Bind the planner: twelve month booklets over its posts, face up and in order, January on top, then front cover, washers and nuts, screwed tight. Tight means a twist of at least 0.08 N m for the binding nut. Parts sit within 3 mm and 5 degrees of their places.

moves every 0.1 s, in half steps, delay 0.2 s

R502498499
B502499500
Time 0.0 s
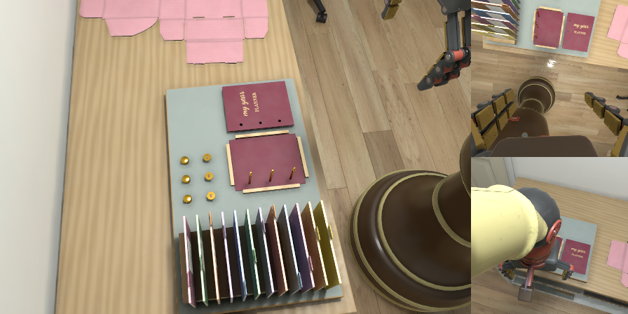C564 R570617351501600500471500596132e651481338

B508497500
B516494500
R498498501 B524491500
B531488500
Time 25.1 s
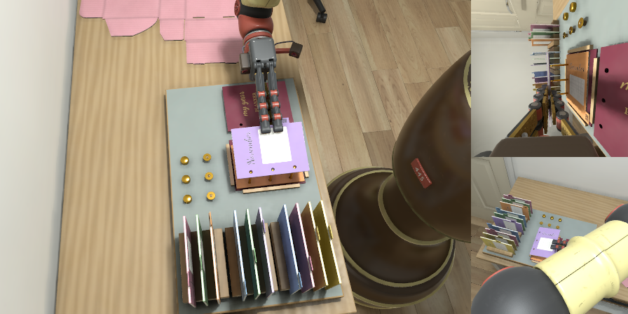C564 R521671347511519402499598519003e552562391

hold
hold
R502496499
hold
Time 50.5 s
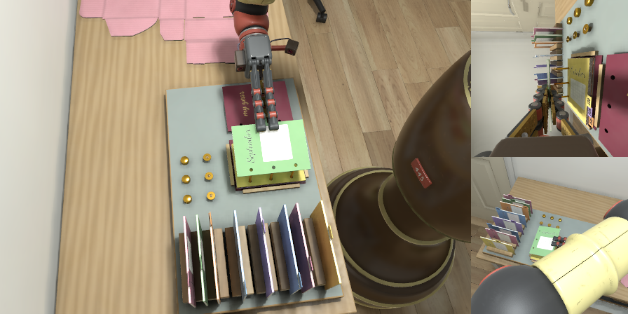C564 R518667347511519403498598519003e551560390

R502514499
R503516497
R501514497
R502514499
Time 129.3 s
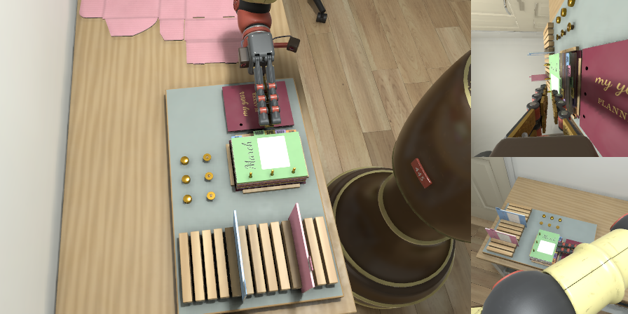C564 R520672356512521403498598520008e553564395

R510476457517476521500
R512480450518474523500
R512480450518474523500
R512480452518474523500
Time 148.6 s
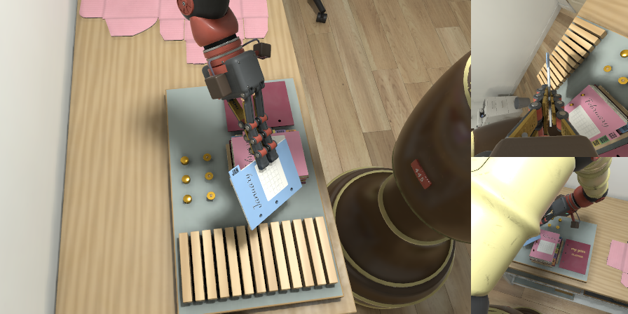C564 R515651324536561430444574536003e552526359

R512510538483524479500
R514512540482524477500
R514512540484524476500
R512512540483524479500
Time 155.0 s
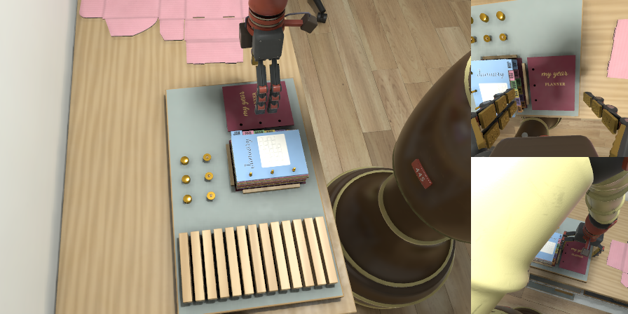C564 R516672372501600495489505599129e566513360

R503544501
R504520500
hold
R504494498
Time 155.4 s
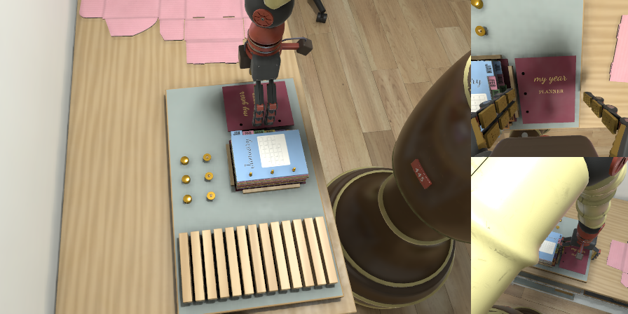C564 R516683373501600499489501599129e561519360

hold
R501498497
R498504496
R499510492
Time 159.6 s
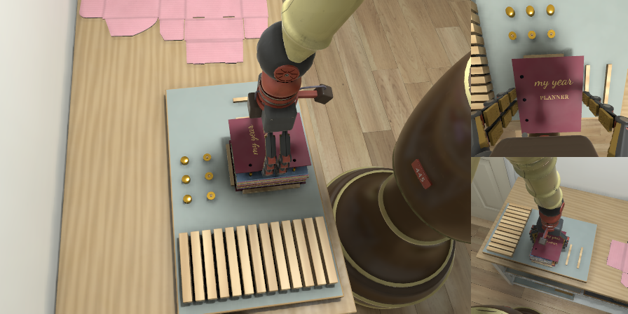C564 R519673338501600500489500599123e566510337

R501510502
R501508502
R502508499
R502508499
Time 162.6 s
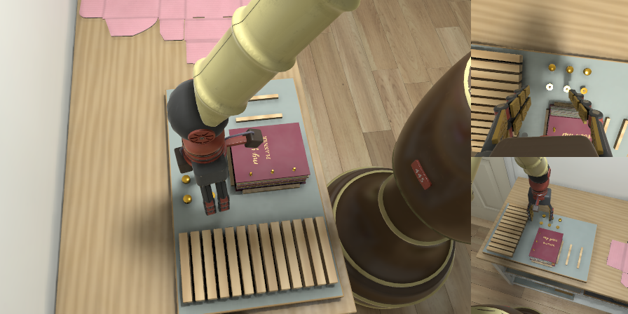C564 R489677315502600500473500596071e552524324

R505506502499500503464
hold
hold
hold
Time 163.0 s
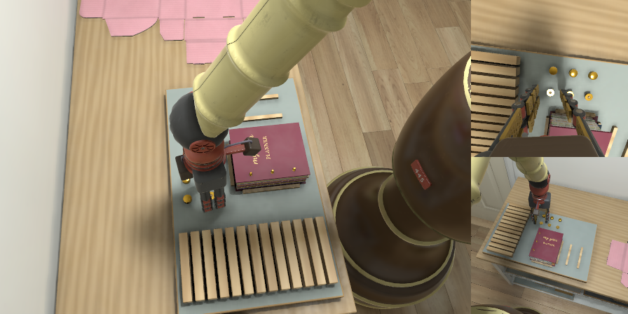C564 R489680315501600500473500596039e551526324

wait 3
R501496502
hold
hold
R503496501
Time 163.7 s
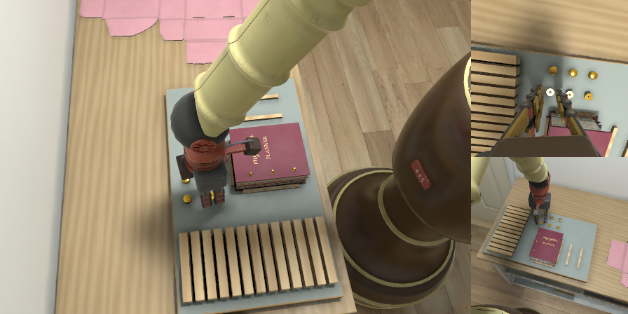C564 R489680315500600500473500596026e551526324

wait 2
R503506503
R503516503
R503518503
R501514502
R500506500
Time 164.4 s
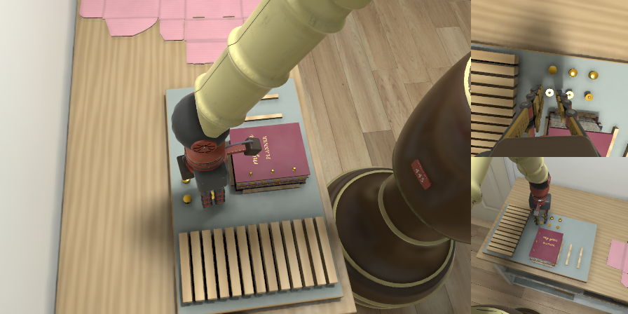C564 R489682316501600500472500596026e550527324

R502500499
hold
R503496501500500500485
hold
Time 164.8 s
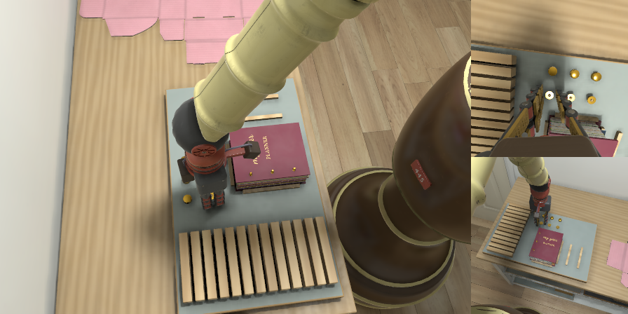C564 R489685316501600500473500596026e549529324

hold
hold
hold
hold
hold
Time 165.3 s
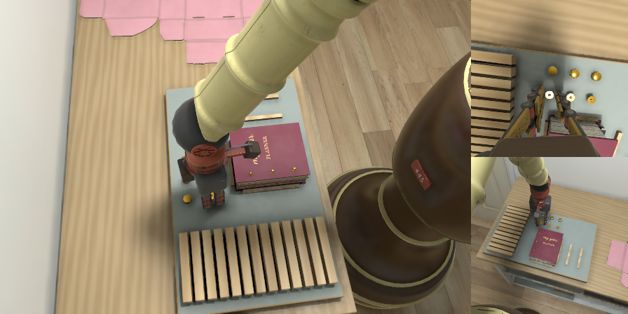C564 R489685316501600500473500596017e549529324

hold
R503494501500500500493
R503474501
R503450501500498500500
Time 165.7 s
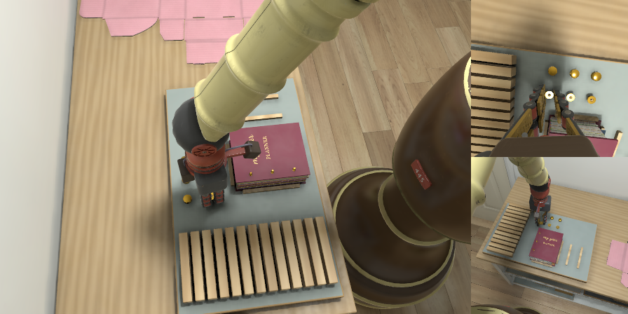C564 R489685316501600500473500596016e550529324

R512424504500494500504
R530416509500488500500
R556442520500482500500
R580480530499482498500
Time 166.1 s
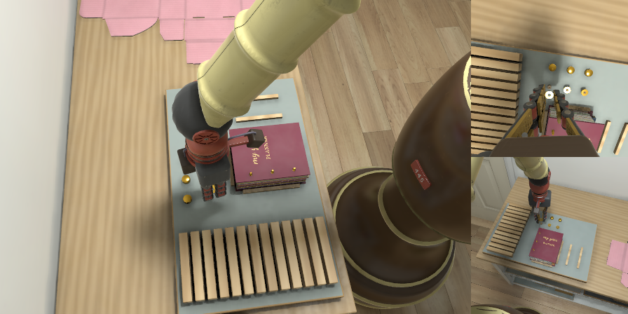C564 R492671317500600500468500595016e557518325

R574502528499486498500
R552502520501490497500
R527500508501494497500
hold
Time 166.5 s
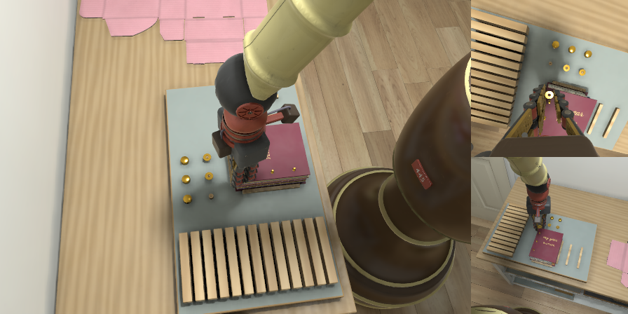C564 R506669322500600499458501591016e564511328

R503498501
hold
hold
R510500504
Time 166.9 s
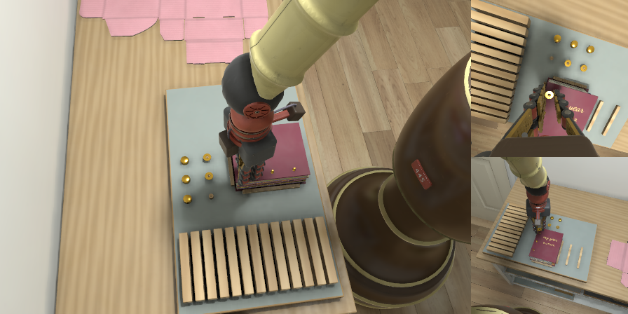C564 R507669322501600500457501590016e564511328

R518504508
R516508508
R509508505
R503510503
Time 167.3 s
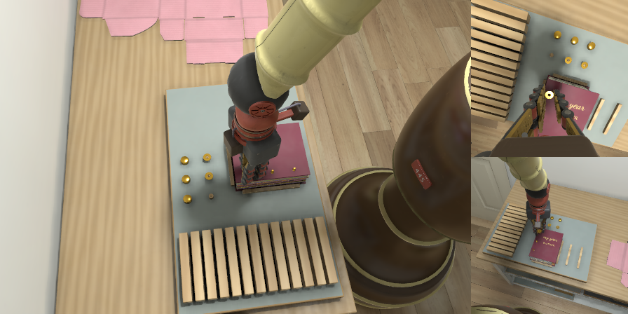C564 R509670323501600500457501590016e564511329

R503510501
R503506501
hold
hold
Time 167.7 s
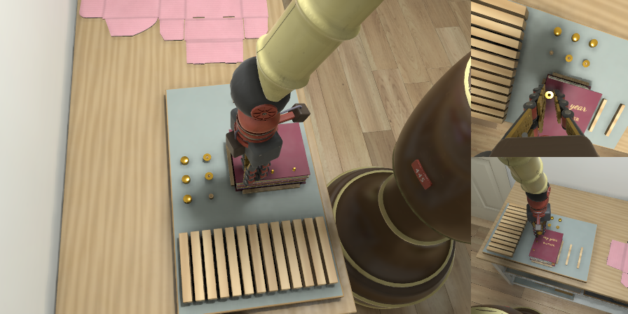C564 R510673323501600500457501590016e563513329

R502498499500500500510
hold
hold
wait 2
R501498502
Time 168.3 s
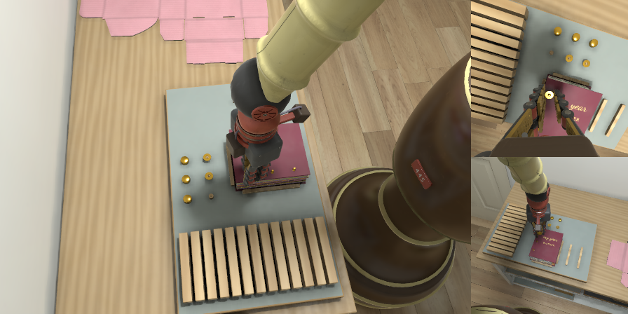C564 R510673323501600500457501590018e563513329

hold
hold
R501490502
R501474502
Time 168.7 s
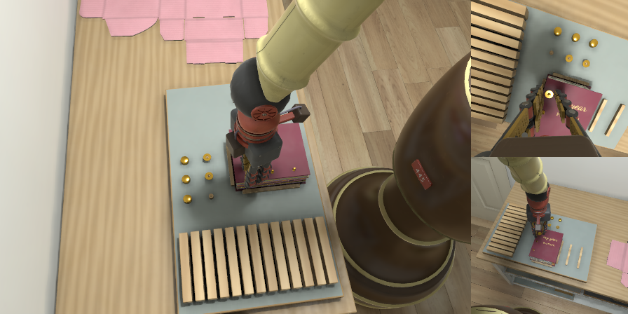C564 R510673323501600500457501590026e563513329

R482466503
R451472507
R425486512
R410498513
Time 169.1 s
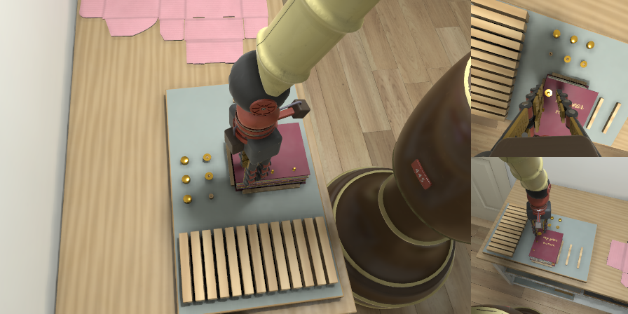C564 R507668324501600500457501590026e564511329

R423518513
R452546509
R482560503
R498550501
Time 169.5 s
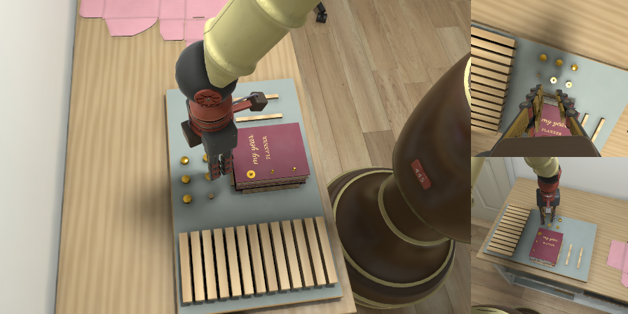C564 R489671326502600500457501590026e554521331

R502528499
R504510500
hold
hold
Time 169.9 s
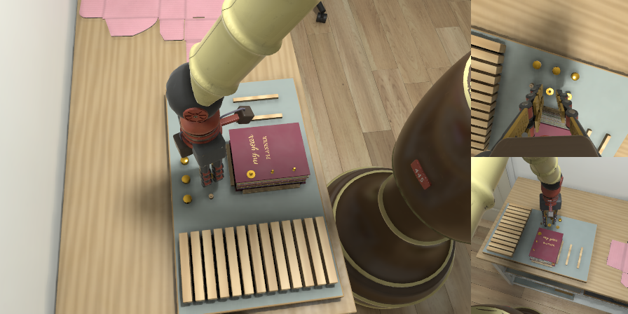C564 R488680327501600500457501590026e551526331

hold
R503506501
R503516501
R503518501
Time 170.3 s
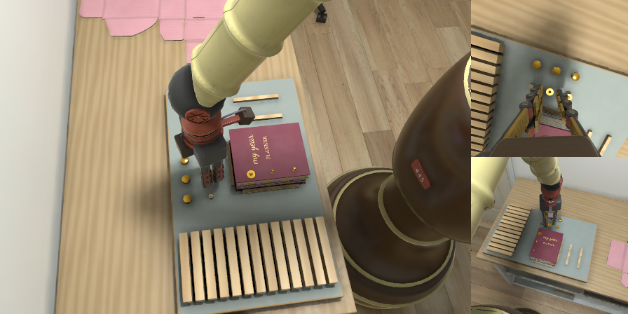C564 R488680327501600500457501590026e550527331

R501514502
R500506500
hold
hold
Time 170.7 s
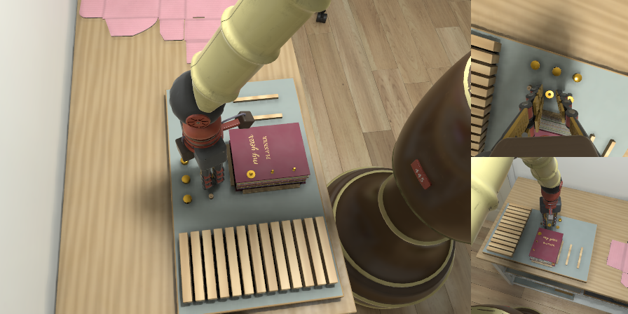C564 R488685327501600500457501590026e549529331

R503496501501500502484
hold
hold
hold
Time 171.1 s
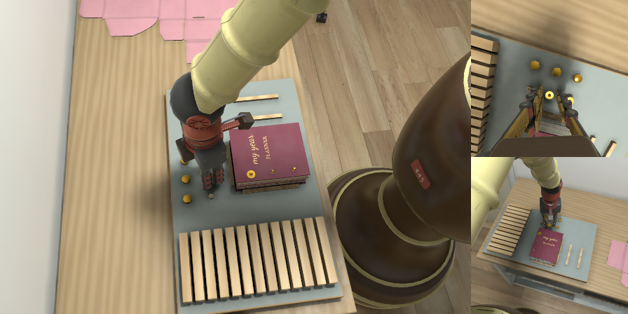C564 R488685327501600500457500590026e549529331

hold
hold
hold
hold
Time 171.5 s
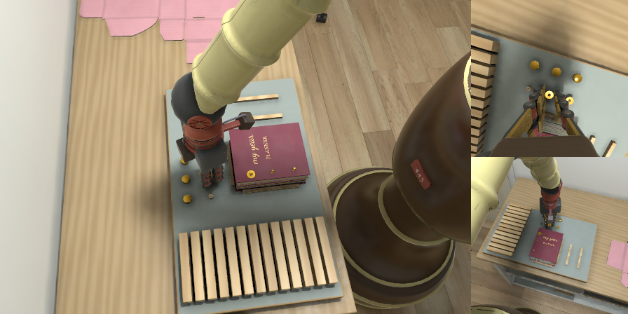C564 R488685327500600500457500590016e549529331

R502492499500500500494
R502474499
R504450500
R513424499
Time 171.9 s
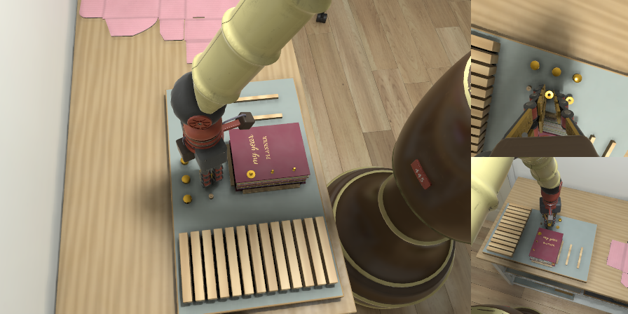C564 R488684327501600500457500590015e549529331

R532414498
R562440494
R593478489
R607500486
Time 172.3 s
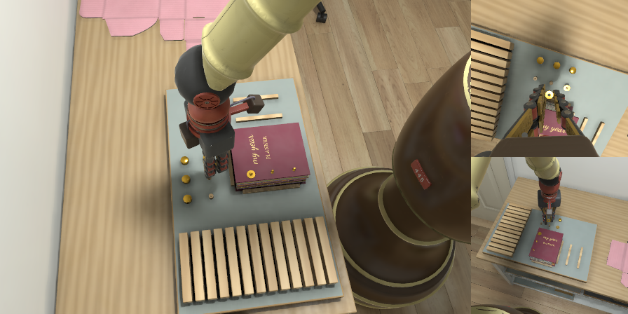C564 R495668326500600500457500590015e559515331

R600502486
R580502490
R557500496
R528500499
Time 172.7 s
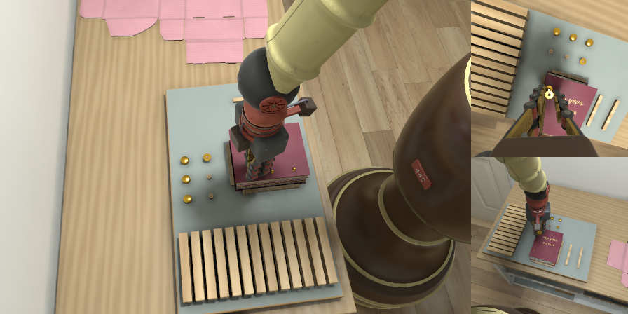C564 R513669324500600500457500590015e567509329

R509498501
hold
hold
R510500504
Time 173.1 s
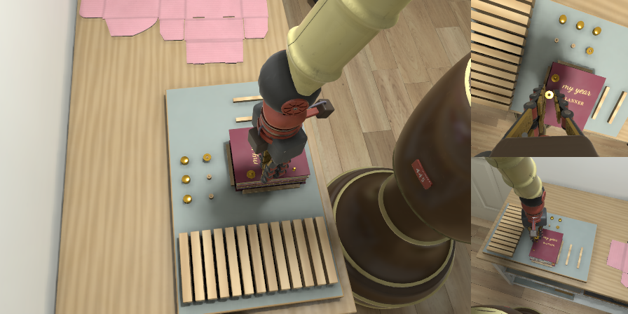C564 R518669323501600500457500590015e569508329

R516504508
R514508507
R509510505
R506512504
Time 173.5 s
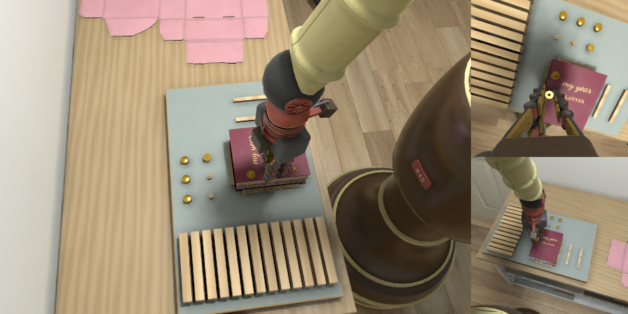C564 R520670324500600500457500590015e569508329

R503512501
hold
hold
R503498501
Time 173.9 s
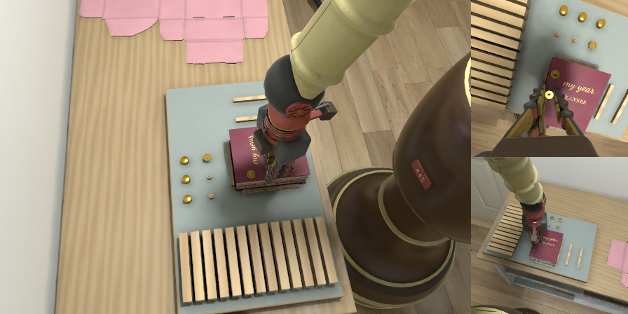C564 R521673325501600500457500590015e568510329

hold
R503498501500500500510
hold
hold
hold
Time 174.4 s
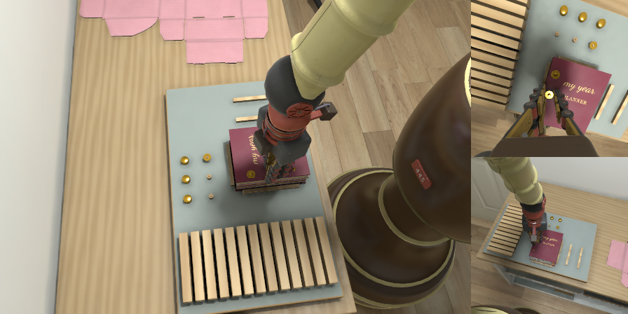C564 R521673325501600500457500590015e568510329

hold
hold
R501496502
R501480502
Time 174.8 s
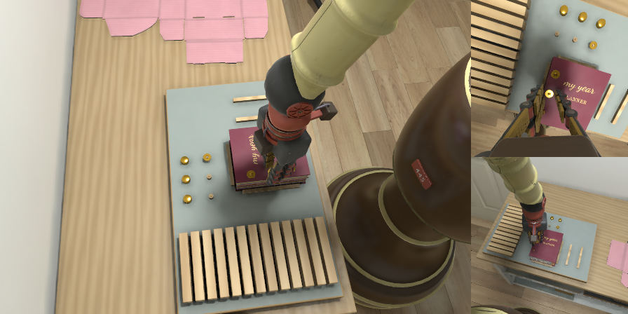C564 R521673325501600500457500590025e568509329

R493466503
R463468515
R434480528
R411490535
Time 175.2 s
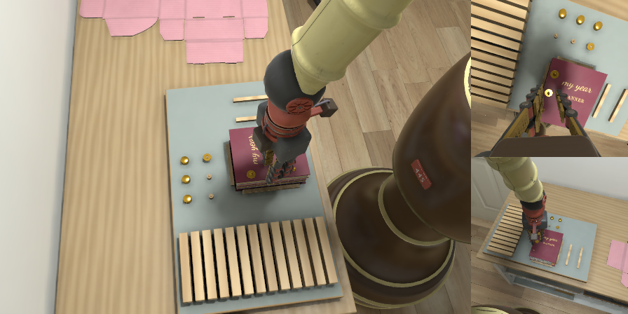C564 R519668325500600500457500590026e570507330

R403496538
R403498538
R411502535
R434530528
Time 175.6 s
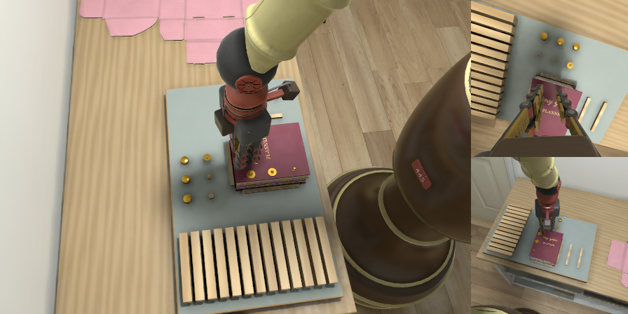C564 R500667333501600500457501590026e560514335

R461558516
R485560506
R498542501
R504520498
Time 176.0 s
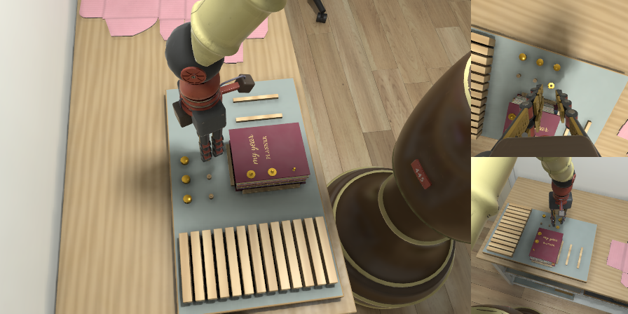C564 R487676338502600500457501590026e551525337

hold
hold
hold
R502498499
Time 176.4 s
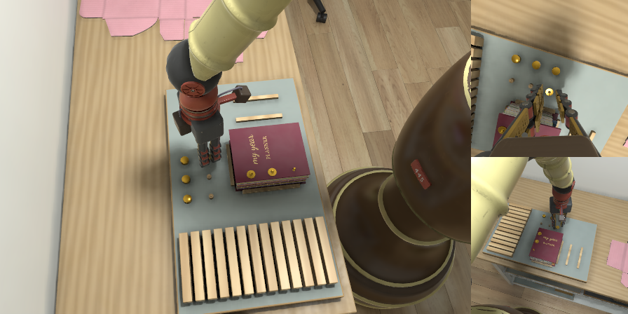C564 R487680338501600500457500590026e550527337

R501500497
hold
hold
hold
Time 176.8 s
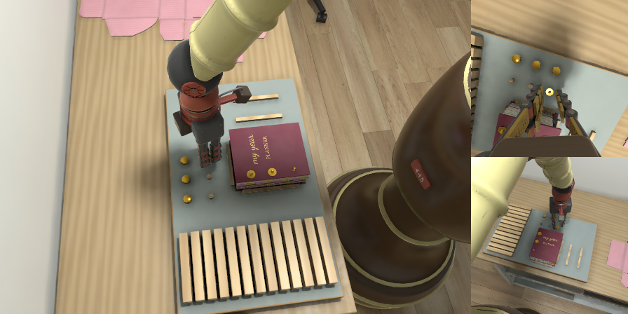C564 R487681338501600500457500590026e550527337

R503504501
R503514501
R503518501
R503516501
hold
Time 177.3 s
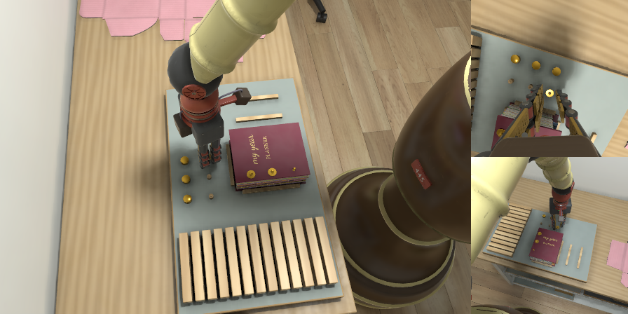C564 R487682338501600500457500590026e549528337

R502500499
R502496499500500500485
hold
hold
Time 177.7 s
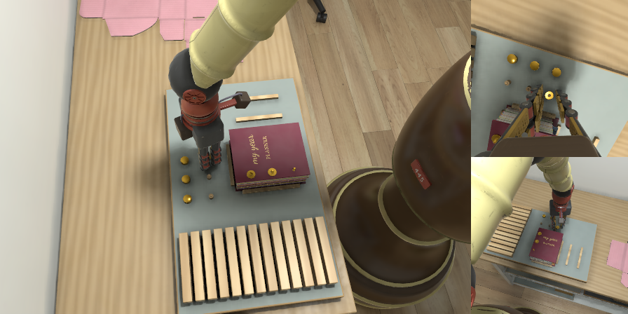C564 R487685338501600500457500590026e548530337

hold
hold
hold
hold
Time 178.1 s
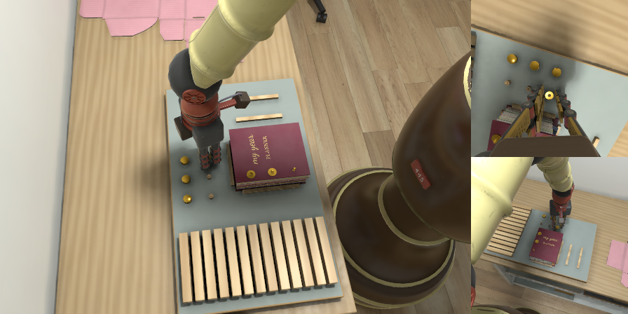C564 R487685338501600500457501590016e548530337

hold
R502492499500500500494
R502472499
R504446498
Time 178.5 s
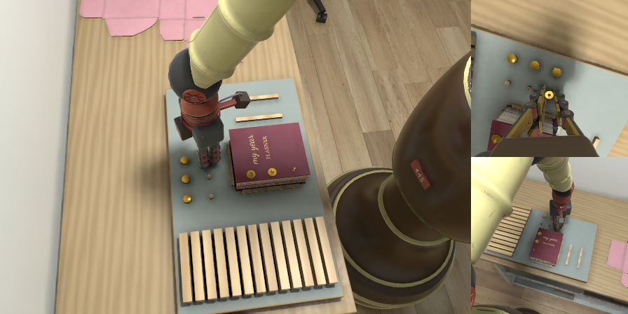C564 R487685338501600500457501590015e548530337

R516422496
R535414490
R565440479
R595478469
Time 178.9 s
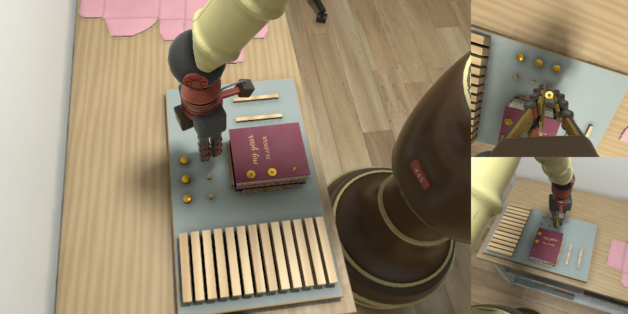C564 R490671337500600500457500590015e556519337

R609500466
R609502466
R607502466
R602502469
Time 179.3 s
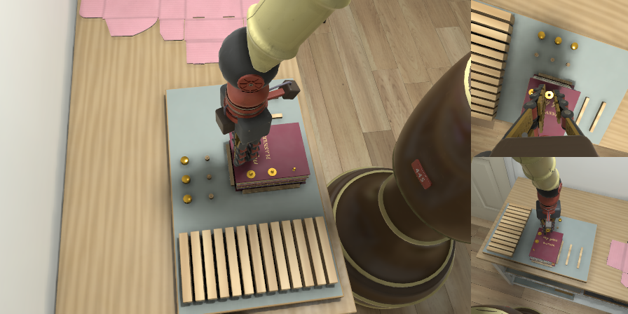C564 R511668330500600500457500590015e567509333

R581498477
R556498483
R527498493
hold
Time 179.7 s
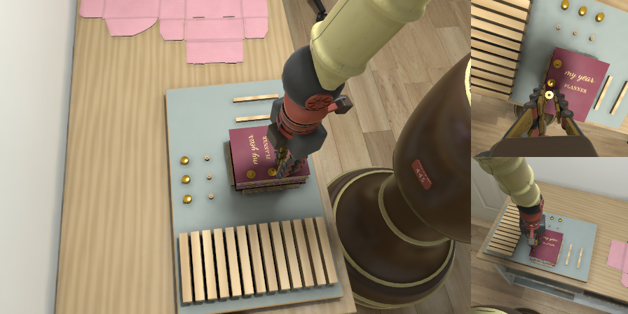C564 R528669325500600500457500590015e574505329

R501498502
hold
hold
hold
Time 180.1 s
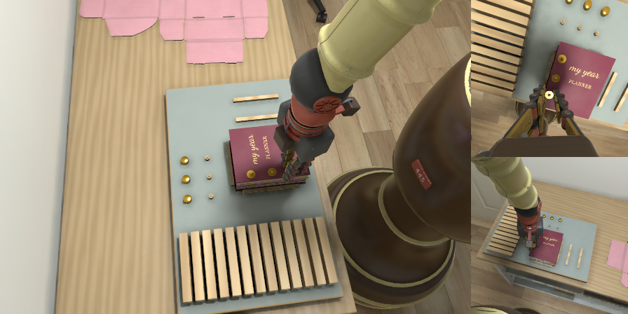C564 R529669324501600500457501590015e574505329

R503496501
hold
hold
R509498505
R514500507
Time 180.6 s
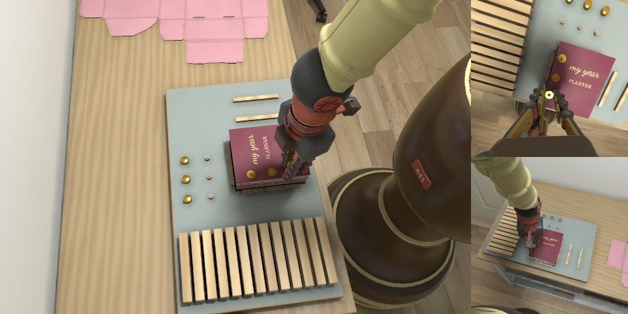C564 R530669324501600500457500590015e574505329

R515504509
R512504508
R509506505
R503508503
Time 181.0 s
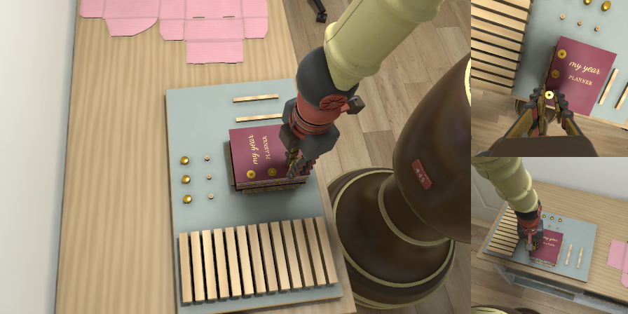C564 R532670326501600500457501590015e575505330

R503510501
R502508499
hold
hold
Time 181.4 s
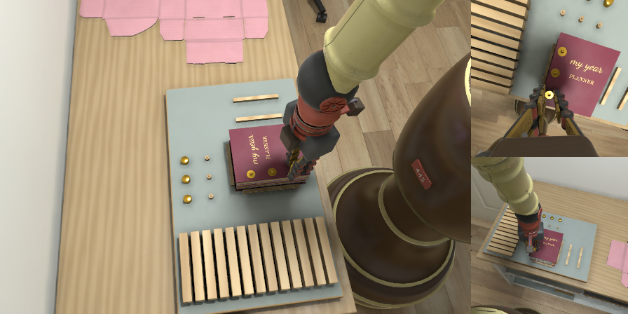C564 R532672326501600500457501590015e573506330

hold
R501498502498500501511
hold
hold
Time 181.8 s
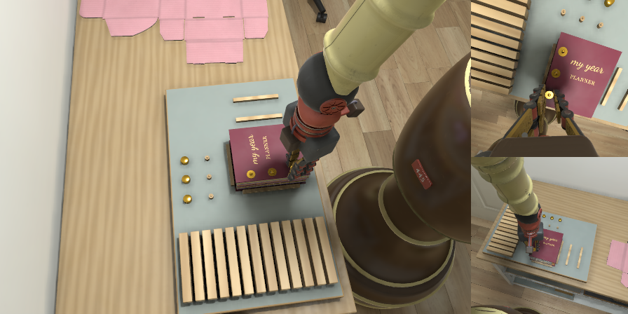C564 R532673326501600500457501590015e573507330

hold
hold
hold
R503488501
